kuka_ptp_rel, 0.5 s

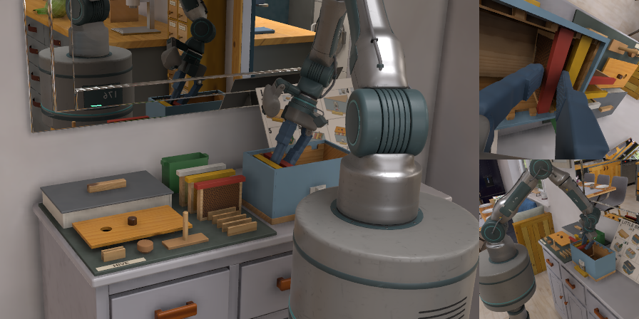R joints 23 42 105 32 49 -48, 526 -104 143, -1 45 -90, 1 90 45, 25. Torso joints 306. Base. Camera -911 869 748, 81 -48 -33, -50 -86 3

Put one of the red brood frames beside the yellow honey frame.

PTP_REL {A1 -0.19, A2 -2.61, A3 0.22, A4 -1.16, A5 1.77, A6 1.32}
GRIP(27.2)
